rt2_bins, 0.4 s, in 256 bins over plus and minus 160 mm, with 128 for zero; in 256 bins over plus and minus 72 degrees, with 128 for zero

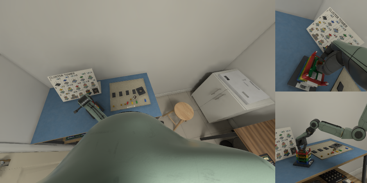R 544 367 133, 1 0 -100, 86 51 1, 5, tips 18 38 148, 22 70 150, 8 54 76, -14 52 68. Base. Camera 94 -16 942, 52 -11 -85, -20 -98 0

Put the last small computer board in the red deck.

0 128 128 139 130 126 128 255 125 106 137 125 147 137 128 128 128 128 128 128 128 128 128
